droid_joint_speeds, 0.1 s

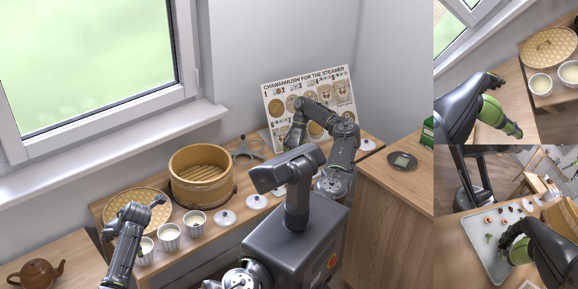R joints 93 74 -103 51 127 -105 -126, 362 -560 32, 0 1 -100, -24 97 1, 9, tips 15 35 125, 24 58 126, 6 59 126, -10 41 63, -21 39 57. L joints 105 67 -80 124 77 -86 57, 440 251 193, 0 0 -100, -100 1 0, 96, tips 15 12 123, 21 -106 124, 4 -106 125, -13 -107 122, -28 -104 102. Torso joints 309. Base. Camera -426 769 1263, 54 -59 -60, -76 -65 -5

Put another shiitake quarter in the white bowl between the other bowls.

[0.45, 0.02, 0.29, 0.03, -0.25, -0.53, 0.38, 1.00, 0.000, 0.000, 0.000, 0.000, 0.000, 0.000, 0.000, 0.000, 0.000, 0.000, 0.000, 0.000, 0.000, 0.000, 0.000, 0.00, 0.00, 0.00, 0.00, 0.00, 0.00, 0.00, 0.00, 0.000, 0.000, 0.000, 0.000, 0.000, 0.000, 0.000, 0.000, 0.000, 0.000, 0.000, 0.000, 0.000, 0.000, 0.000, 0.001, 0.000, 0.000, 0.00]
